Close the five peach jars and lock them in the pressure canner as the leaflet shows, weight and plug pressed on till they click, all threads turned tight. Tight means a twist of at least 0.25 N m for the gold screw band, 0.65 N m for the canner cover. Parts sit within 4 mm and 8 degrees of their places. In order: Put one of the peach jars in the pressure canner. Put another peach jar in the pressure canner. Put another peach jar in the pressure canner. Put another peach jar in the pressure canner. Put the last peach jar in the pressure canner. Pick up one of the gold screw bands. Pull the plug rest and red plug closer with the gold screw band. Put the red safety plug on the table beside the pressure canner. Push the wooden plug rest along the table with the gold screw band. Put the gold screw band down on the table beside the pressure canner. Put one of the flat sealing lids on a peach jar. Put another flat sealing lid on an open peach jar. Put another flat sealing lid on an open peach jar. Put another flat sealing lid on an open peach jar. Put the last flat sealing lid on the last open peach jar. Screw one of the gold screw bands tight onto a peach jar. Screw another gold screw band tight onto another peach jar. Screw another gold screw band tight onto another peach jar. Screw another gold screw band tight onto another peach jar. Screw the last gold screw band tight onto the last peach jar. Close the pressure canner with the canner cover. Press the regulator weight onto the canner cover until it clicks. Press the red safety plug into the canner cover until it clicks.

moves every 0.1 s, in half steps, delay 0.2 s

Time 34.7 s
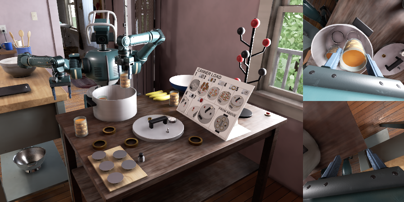C523 R371632569500600500405500470072e307585608 L461608594500600500584500445063e511555650

L500584503
L499588506e506524482
L499582506e504522482
L498566504e502518483
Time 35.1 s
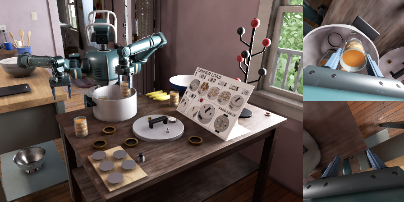C523 R371632569500600500405500470072e307585608 L460625595500600500584500445063e514560647

L498548504e502516486
L498534501e500512490
L501528502e498510491
L500524500e499508493
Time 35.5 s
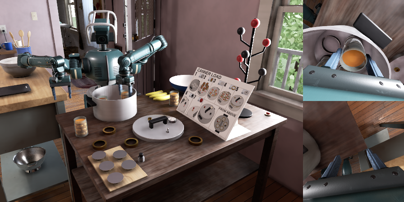C523 R371632569500600500405500470072e307585608 L460638596500600500584500445063e514564644

L498522501e499508493
L500514500e499506496
L501504502e500504497
Le499502498
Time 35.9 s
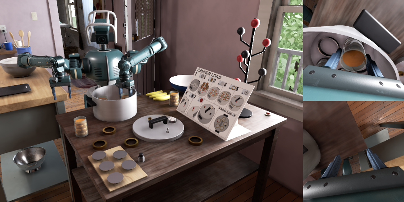C523 R371632569500600500405500470072e307585608 L460643595500600500584500445063e514566642

hold
L501506502502500499510
L501506502502500499509
hold
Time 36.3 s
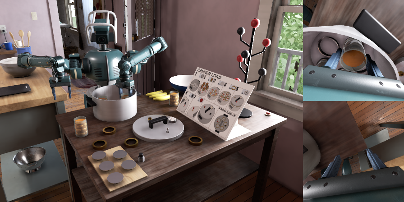C523 R371632569500600500405500470072e307585608 L460644595500600500584500445063e514566642

hold
R503500498500500500508 L500494500
R518500478497502500500 L500470500
R537498453493506498500 L502440499500502500500
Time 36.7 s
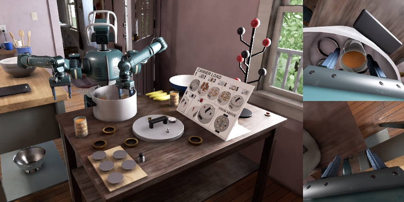C523 R371632569500600500405500470072e307585608 L460644596501600500584500445072e514566642

R555496431489508496500 L506410501498508501500
R567498417488510497500e567474455 L512394503500518500500e506470533
R575498411486510496500e578474454 L529406511500544500500e517482535
R577496407485510497500e582482456 L544430517501572502500e534502534
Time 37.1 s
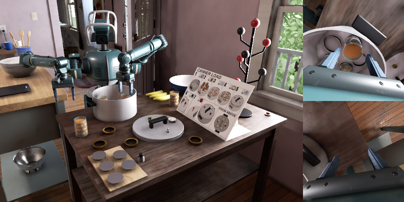C523 R380631558502600495403500474080e314583602 L461630596500600500581500442072e515563645

R575496405485510497500e586490458 L554462521501588502500e546520533
R575496405485510497500e590494462 L560486521500592500500
R574496406485510497500e594500467 L561504523500592500500
R570496412485510497500e593506473 L564510523500592500500
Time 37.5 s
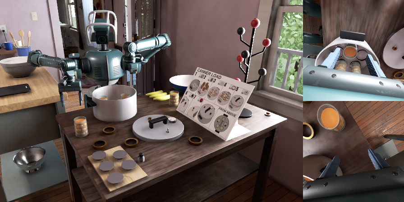C523 R396631538503599485402500481080e331578592 L471617599500600500541500409072e521562653

R557496430488508497500e578510479 L571516526502592499500
R540498451492504499500e559508487 L578522528502592499500
R522498473494502499500 L583530528500592500500
L590538531500592500500
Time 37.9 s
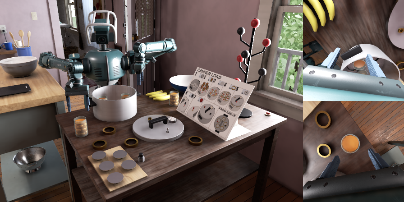C523 R409630522503597476401500487080e350579586 L485619604500600500475500403072e532571660

L593540531500592500500
L590538531500590500500
L577532526500576500500e522536554
L556524520502556499500
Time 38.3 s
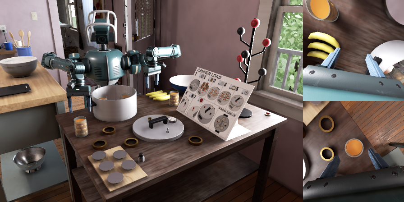C523 R411630520503597475401500488080e355580585 L504627611500600500420500439072e542583672

L529512511502530499500
L510506503
L502500499500502500500
hold
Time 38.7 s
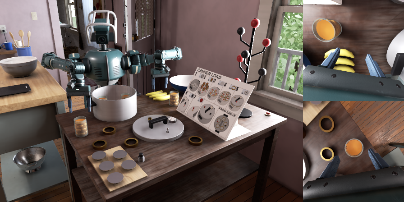C523 R411630520503597475401500488080e354580585 L515631614500600500405500470072e546589681

hold
R498526491 L498500501
R496554482
R497568480
R502560483
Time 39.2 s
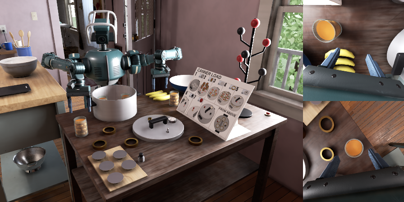C523 R411631519503597474401500488080e355581585 L515631614500600500405500470072e546589681

R501542489
R501524494
R500510497
hold
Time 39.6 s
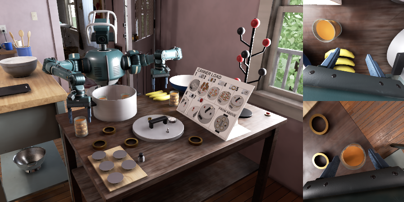C523 R411644516503597475401500488080e356588583 L514631614500600500405500470072e546589681

hold
R500500500500500500473
hold
hold
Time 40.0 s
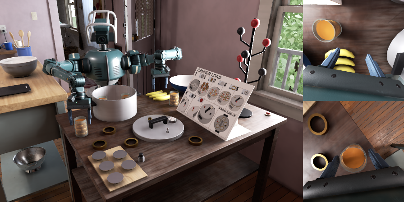C523 R411645515503597475401500488080e356588583 L514631614500600500405500470072e546589681

hold
hold
hold
hold
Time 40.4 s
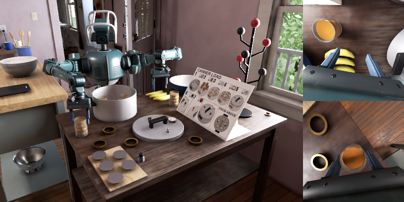C523 R411645515503597475401500488063e356588583 L514631614500600500405500470072e546589681

hold
R500486500
R500472500e504482505
R500446500 L500500500
R500426500
R501402502
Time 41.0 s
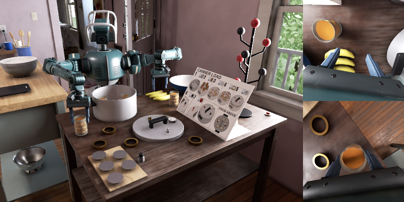C523 R410642515503597475401500488063e357587583 L514632614500600500405500470072e546589681

R504386505
R514380517498494501500e523448520
R524388534498488501500e520446522
R543414561500482500500e506454523
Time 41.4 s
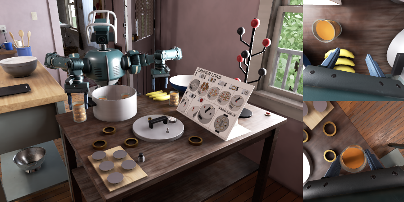C523 R411621516503597475401500488063e359580585 L514631614500600500405500470072e546589681

R559442581499474498500e494464518
R567472595500470500500e490472516
R568490599500468500500e491480512
R570500602500468500500e497486510
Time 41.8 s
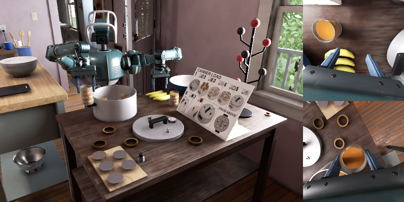C523 R421605530507596475404500472063e361570590 L514632614500600501405500470072e546589681

R570502602502468499500e506486508
R570504602502468499500e515488506
R570504602500466500500e523488507
R569504601500468500500e532490508
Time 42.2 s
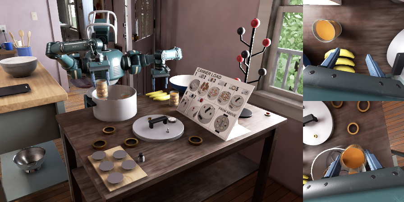C523 R436605551513597477413500450063e360566592 L514631614500600500405500470072e546589681

R567502595500470500500e536490507
R553502578500474500500e533492507
R539502556502482499500e525494506
R519500528502490499500
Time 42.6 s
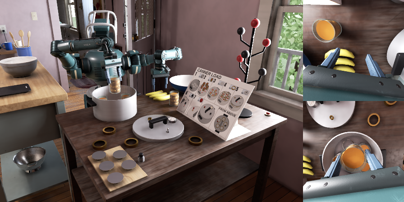C523 R451606572517597480427499432063e367564593 L514631614500600500405500470072e546589681

hold
R498498501
hold
R503500498
R519512482
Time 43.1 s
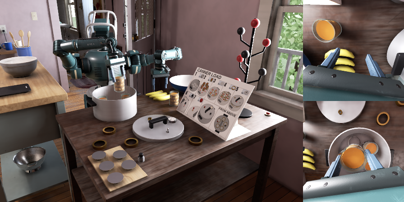C523 R455607577519597482432500427063e370563594 L514632614500600500405500470072e546589681

R534530468
R531560471
R518584484
R505594496e504534482
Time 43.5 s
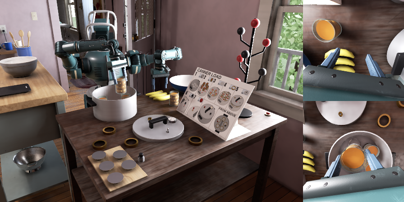C523 R458610574519597482432500427063e374566593 L514632614500600500405500470072e546589681

R500592500e499530486
R498578501e500526487
R498562501
R498542501
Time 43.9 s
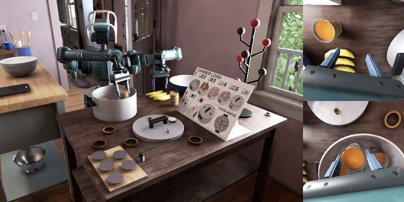C523 R461629572519597482432500427063e376573589 L514632614500600500405500470072e546589681

R500532500
R500528500
R500526500
R500514503
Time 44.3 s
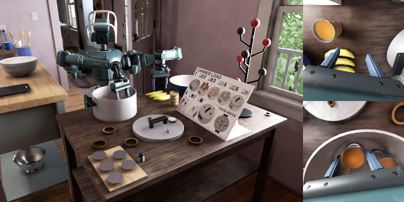C523 R461640572519597482432500427063e376578587 L514632614500600500405500470072e546589681

hold
R498506501
hold
R498508501501500502510
R498508501501500502509
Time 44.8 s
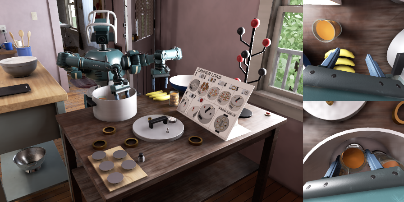C523 R461643571519596482432500427063e376579587 L514632614500600500405500470072e546589681

R500504500500500500500
hold
R500494500 L499500498500496500508
R500470500 L492498496500476500500
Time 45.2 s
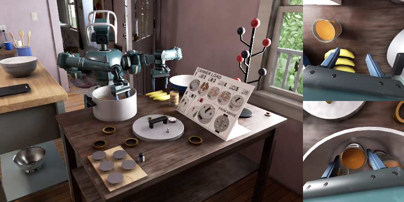C523 R461644572519597482432500427072e376580586 L514632614500600500405500470072e546589681

R498440501e496470511 L484498492500452500500
R493410501500502500500e491456517 L480496488499432498500
R480394498501504502500e482454519 L479498486499418498500
R449406497502508503500e457460513 L483496485500412500500
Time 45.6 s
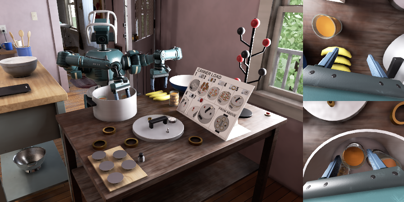C523 R461638572519597482432500427072e376577588 L513631613500600500411500454080e546588680

R415432496505514506500e431468509 L490496487500410500500
R391466497508518507500e412482505 L497498490500410500500
R379490496508520507500e402494505 L504498492500410500500
R377504495509520508500e399502508 L512498493500410500500
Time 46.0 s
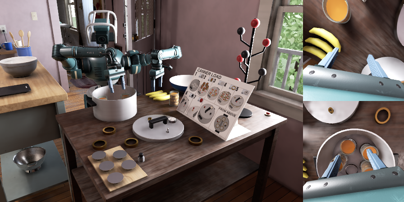C523 R450619571516597483427500431072e367568591 L509631610500600500455500411080e544586676

R377506495509520508500e400508512 L522498495500410500500
R377508495509520508500e401514517 L533498500500410500500
R375508496511520507500e402520521 L544498501500410500500
R375506496509522505500e404524527 L555498502500412497500
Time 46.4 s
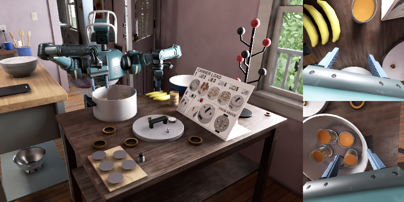C523 R424618571509599487418500443072e346568593 L512630609500600500520500402080e544584676

R377506495509522505500e409526533 L568500505500412497500
R378508497511520507500e414530537 L577500508500412500500
R379510496511520507500e423532538 L581500510500414500500
R388524497509518505500 L570500508500428500500
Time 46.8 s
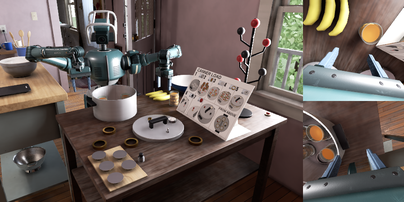C523 R398619570504600492410501456072e325573598 L523630609500600500575500434080e545585680

R404542497508516504500 L552500505500446497500
R440554499505510503500 L528502503500472497500
R476552499
R494534499 L503500500500500500500
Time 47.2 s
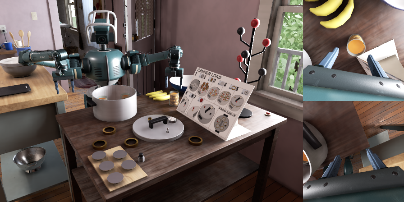C523 R375624570501600499405501468072e309582606 L538630611500600500598500482080e546587685

L499500498
L499500498500500500500
hold
L500504500
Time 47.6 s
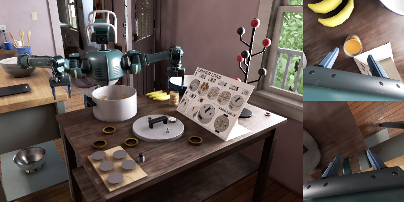C523 R371632569500600500405500470072e307586607 L539630611500600500599500486080e546588685

L498526504
L496552508
L498564507e504514512
L500560503
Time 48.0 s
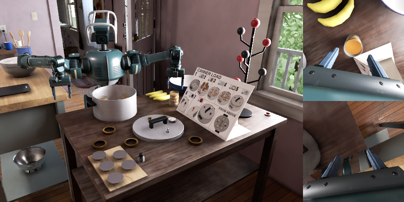C523 R371632569500600500405500470072e307585607 L539632611500600500599500486080e546588685

L500542500
L500526500
hold
L498502501
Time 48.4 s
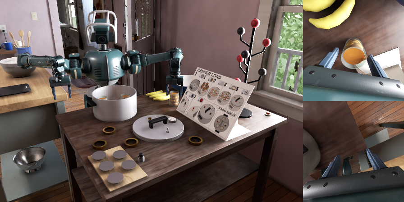C523 R371632569500600500405500470072e307585607 L539644612500600500599500486080e547591687

L498500501500500500473
L500500500
hold
hold
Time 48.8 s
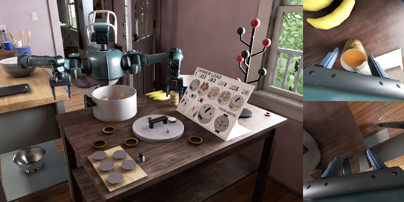C523 R371632569500600500405500470072e307585607 L538645612500600500599500486079e547592687

hold
hold
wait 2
L500488500
L496474498
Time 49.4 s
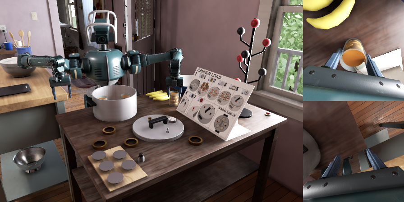C523 R371632569500600500405500470072e307585607 L539645612500600500599500486063e547592687

L475460494498498501500
L451452493
L429442490500496500500
L413434487500494500500
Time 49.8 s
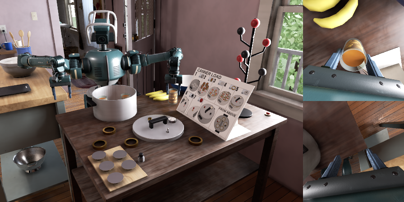C523 R371632569500600500405500470072e307585607 L535640612500600500599500487063e547591686

L404430484500494500500e479450460
L404428484500494500500e474446457
L405430486500492500500e471446457
L405430486500494500500e467446455
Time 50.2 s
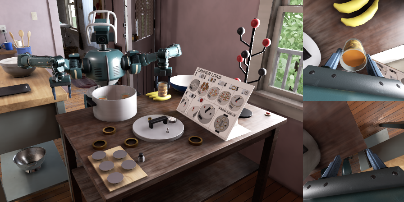C523 R371632569500600500405500470072e307585607 L517626609500600500600500490063e544583680

L402430485500494500500e460446453
L399432485500494500500e453446453
L398442486500492500500e449448454
L393450487498492501500e444450455
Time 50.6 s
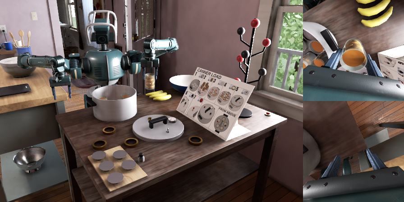C523 R371632569500600500405500470072e307585607 L496612606500600500600500496063e537571670

L389462488498492501500e440454453
L386472491500490500500e434458452
L383484490500490500500e429462452
L384492492500490500500e426466454
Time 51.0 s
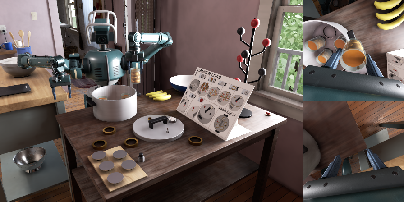C523 R371631569500600500405500470072e307585607 L473603604500600500600500502063e525561660

L385496493500490500500e423472457
L393504493498490501500e425478463
L424520494498492501500
L460532498
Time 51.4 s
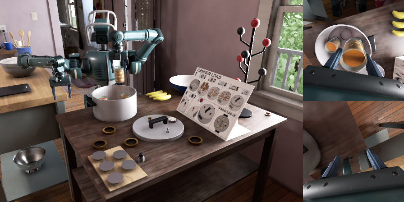C523 R371632569500600500405500470072e307585607 L448602603501600500600499509063e509553650

L487526500
hold
hold
hold
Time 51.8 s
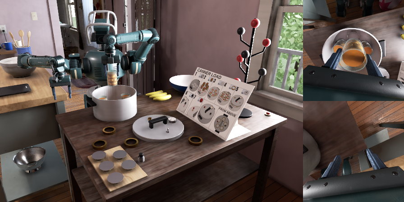C523 R371632569500600500405500470072e307585607 L440607602500600500599500512063e501553645

hold
L501526502
L500556503
L500578503
L498584504
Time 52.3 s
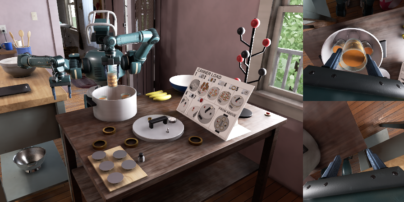C523 R371632569500600500405500470072e307585607 L440611602500600500599500512063e502553645

L498588504
L498584504e498522478
L500568503e496516482
L500548503e494512487
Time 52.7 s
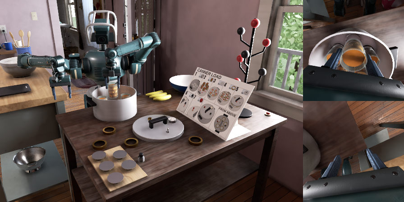C523 R371632569500600500405500470072e307585607 L440629603500600500599500512063e503559640

L498534501
L500528500
L500526500
L500522500
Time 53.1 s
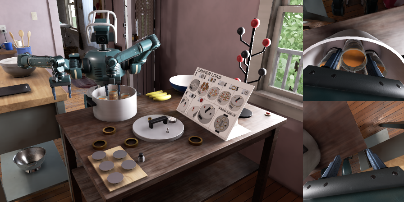C523 R371632569500600500405500470072e307585607 L439640603500600500599500512063e502562637

L498512501
L500504503
hold
hold
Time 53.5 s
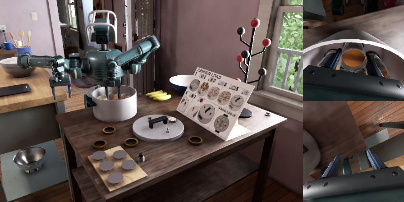C523 R371632569500600500405500470072e307585607 L439644603500600499599500512063e502563636

L501506502501500502510
L501506502501500502509
hold
hold
R505492509500488500500 L500482500
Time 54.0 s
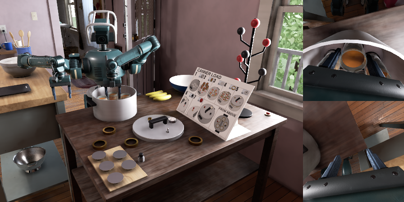C523 R371632569500600500405500470072e307585607 L440644603500600500599500512072e502564635

R511478524500464500500 L499454498
R518462542500440500500e504482505 L502422499500504500500
R523450555502422499500 L510398500500510500500
R527444560502412499500 L527396502500530500500
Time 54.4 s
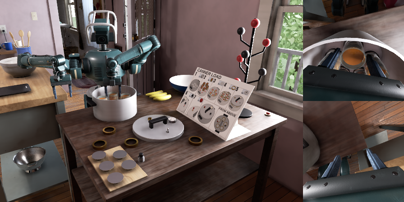C523 R372630571500600500409500459072e307585607 L439640603500600500599500512072e503562637

R528444562500408500500 L551416503500560500500
R528446562500408500500e514474499 L569448504500580500500
R528446562502410499500e517470499 L578476505500588500500
R527444560502410499500e520470497 L578496505500592500500
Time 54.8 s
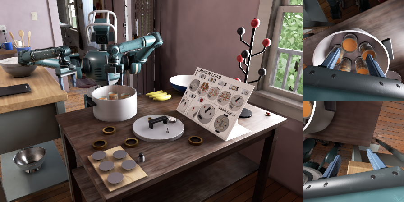C523 R378618584500600499450500414072e309581608 L445620603500600500599500488072e509559644

R527444560502408499500e525472493 L578504505500594500500
R527446560501410502500e529470492 L579506507500594500500
R527446560501410502500e532468492 L579508509500594500500
R525452554502420499500 L580512511500594500500
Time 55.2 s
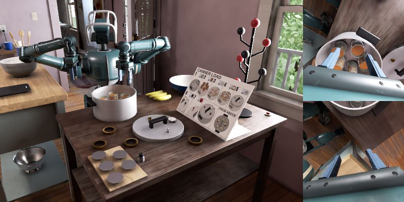C523 R384607597500600500515499401072e313574607 L462617604499600500571501430072e522567649

R521462542502436499500 L581514513499594498500e548542541
R514476527502458499500 L581520515499592498500e544538547
R506488513500480500500 L582522517500592500500e541540549
R500498503 L582528517500594500500e538544552
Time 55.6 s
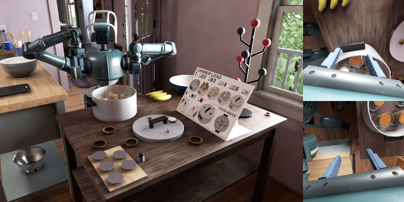C523 R389596608500600500567500425072e319569606 L479619606499600500510500401072e534577657

L583530518500594500500e535544554
L584532520500594500500e530542555
L583532521500594500500
L574528520500584500500
